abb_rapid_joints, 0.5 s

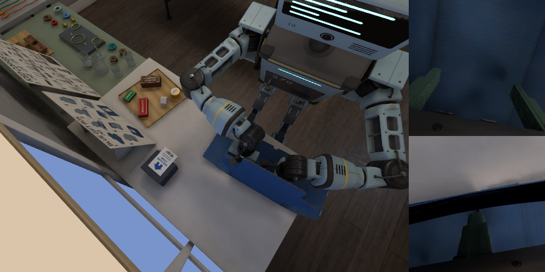R joints 114 22 -90 101 70 -87 79, 529 -55 84, 25 -1 -97, 0 -100 1, 0. L joints 105 32 -83 103 80 -86 -21, 493 99 52, 1 -12 -99, -100 2 -1, 100. Torso joints 373. Base. Camera 789 -59 915, -34 -21 -92, -50 87 -1
T_ROB_R: MoveAbsJ [114.0,22.0,-90.0,100.8,70.2,-86.6,79.2], vmax, fine, tool0;
T_ROB_R: g_MoveTo 0.0;
T_ROB_L: MoveAbsJ [104.9,31.9,-82.8,102.9,79.9,-85.6,-21.4], vmax, fine, tool0;
T_ROB_L: g_MoveTo 99.9;
Set_torso [373.5];
Set_base [0.0,0.0,0.0];

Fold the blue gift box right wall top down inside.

T_ROB_R: MoveAbsJ [113.7,21.9,-90.2,100.4,70.0,-86.3,79.0], vmax, fine, tool0;
T_ROB_R: g_MoveTo 0.2;
T_ROB_L: MoveAbsJ [113.0,38.4,-80.4,113.8,87.4,-96.0,-17.1], vmax, fine, tool0;
Set_base [0.0,0.1,0.0];
